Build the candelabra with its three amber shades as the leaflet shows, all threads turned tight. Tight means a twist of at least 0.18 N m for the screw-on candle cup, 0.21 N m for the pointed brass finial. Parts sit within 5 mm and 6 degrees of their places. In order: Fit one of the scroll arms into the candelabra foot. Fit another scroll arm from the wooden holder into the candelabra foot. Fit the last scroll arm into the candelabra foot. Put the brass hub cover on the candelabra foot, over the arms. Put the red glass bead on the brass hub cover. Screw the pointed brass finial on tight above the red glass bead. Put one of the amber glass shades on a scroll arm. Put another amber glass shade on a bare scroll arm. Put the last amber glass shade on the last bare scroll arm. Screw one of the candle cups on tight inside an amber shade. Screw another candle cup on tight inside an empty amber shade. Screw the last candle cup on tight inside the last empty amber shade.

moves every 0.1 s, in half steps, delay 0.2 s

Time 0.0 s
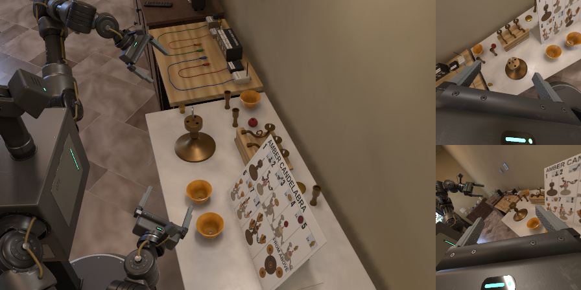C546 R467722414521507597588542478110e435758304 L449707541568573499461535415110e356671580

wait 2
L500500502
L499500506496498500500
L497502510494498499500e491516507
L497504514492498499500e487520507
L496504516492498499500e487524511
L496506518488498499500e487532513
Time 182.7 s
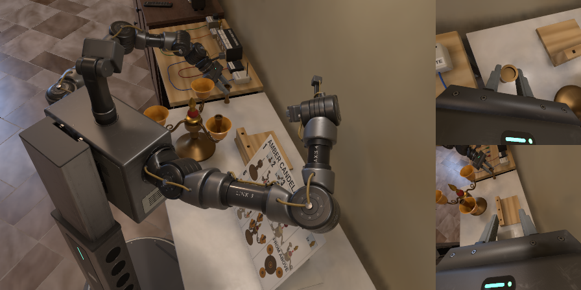C546 R560714490484567573598500521044e554694384 L511781601565573479470499405031e405711600

L482386478500484500500e466432497
L476386476500480500500e467430493
L473392471500480500500e467430489
L471396469500478500500
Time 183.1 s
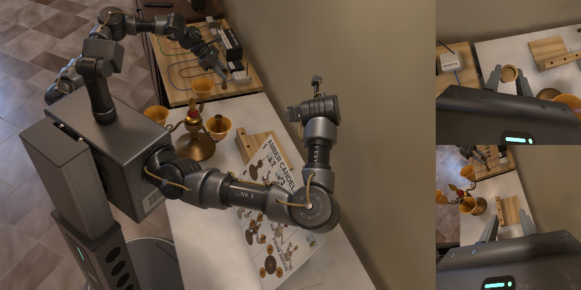C546 R560713490484567573598500521044e554694384 L507755597567573486480500402031e399697600

L467408465500474500500
L460430458500468500500
L455456451500464500500
L451472447498462502500
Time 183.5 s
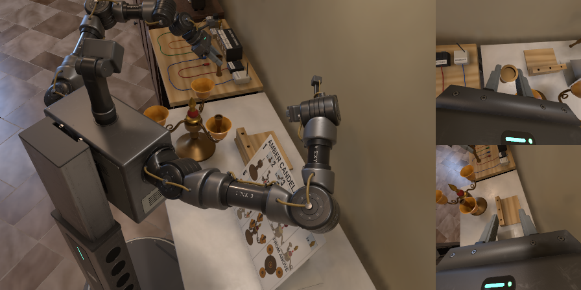C546 R560714490484567573598500521044e554694384 L501734591568573498496500400031e392683597

L451478445498460502500
L453484449500462502500
L460494458500468500500
L473512471500480500500
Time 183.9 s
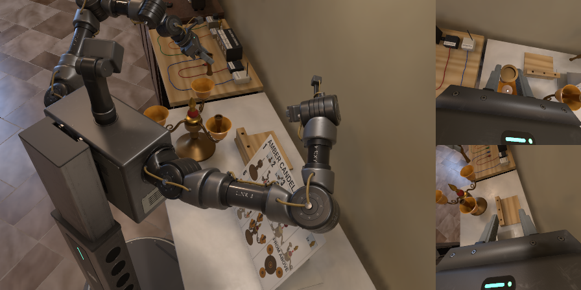C546 R560714490484567573598500521044e554694384 L493727582567573513519499402031e389673593

L487526487500490500500e513492491
L496528498
L498520500
hold
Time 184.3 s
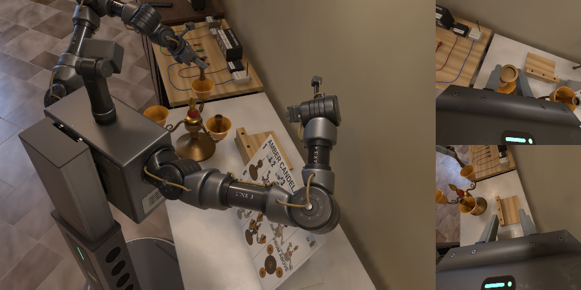C546 R560714490484567573598500521044e554694384 L486728575563573526538500407031e392668589

hold
L500500500
hold
hold
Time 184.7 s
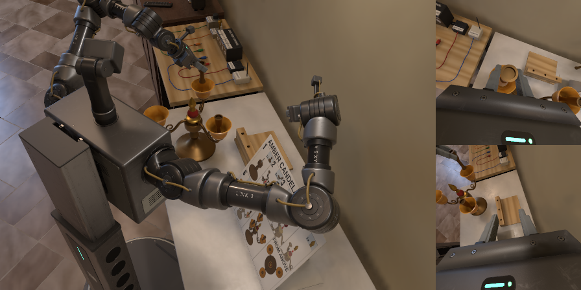C546 R560713490484567573598500521044e554694384 L486731574563573526538500408031e392669589

L500514500
L500532498
L500550498
L500556500
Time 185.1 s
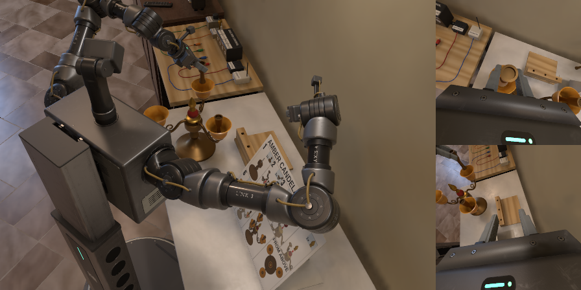C546 R560714490484567573598500521044e554694384 L486731575563573526538500408031e392669590

L500550500
L498536500498500500500
L498522500
L498516500
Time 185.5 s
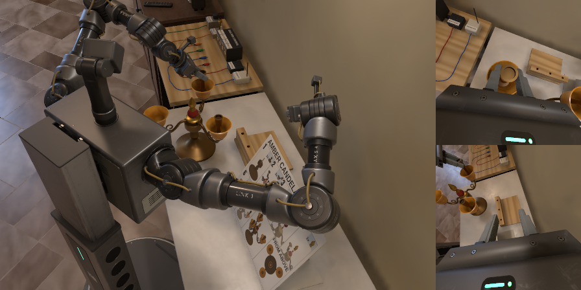C546 R560714490484567573598500521044e554694384 L486741574563573526538500408031e396676592

hold
hold
L500500498
hold
